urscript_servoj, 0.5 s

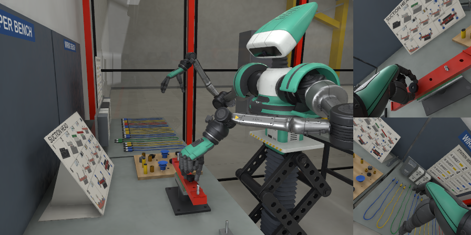R joints 13 58 40 114 67 -108 2, 376 -481 304, 1 0 -100, 100 0 1, 96, tips 15 -12 123, 21 106 124, 4 106 125, -13 107 122, -28 104 102. L joints 62 71 -70 125 44 -66 60, 466 232 100, 1 0 -100, -100 -1 -1, 6, tips 3 -31 124, 27 -60 126, 6 -45 69, -10 -41 62, -22 -40 56. Torso joints 311. Base. Camera 687 1006 463, -21 -96 -20, -98 22 1
servoj([0.2292, 1.0129, 0.6966, 1.9889, 1.1619, -1.8818, 0.0289]) # right
rq_move(0) # right
set_thumb([0.015, -0.012, 0.123]) # right
set_index([0.021, 0.106, 0.124]) # right
set_middle([0.004, 0.106, 0.125]) # right
set_ring([-0.013, 0.107, 0.122]) # right
set_little([-0.028, 0.104, 0.102]) # right
servoj([1.0782, 1.2411, -1.2167, 2.1787, 0.7708, -1.1493, 1.0558]) # left
rq_move(238) # left
set_thumb([0.003, -0.031, 0.124]) # left
set_index([0.027, -0.060, 0.126]) # left
set_middle([0.006, -0.045, 0.069]) # left
set_ring([-0.010, -0.041, 0.062]) # left
set_little([-0.022, -0.040, 0.056]) # left
set_torso([0.311])
set_base([0.000, 0.000, 0.0000])

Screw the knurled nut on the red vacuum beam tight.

servoj([0.2288, 1.0124, 0.6980, 1.9892, 1.1620, -1.8825, 0.0284]) # right
servoj([1.0780, 1.2418, -1.2168, 2.1781, 0.7702, -1.1485, 1.0547]) # left
rq_move(221) # left
set_thumb([0.003, -0.026, 0.124]) # left
set_index([0.027, -0.066, 0.126]) # left
set_base([0.000, 0.000, 0.0003])
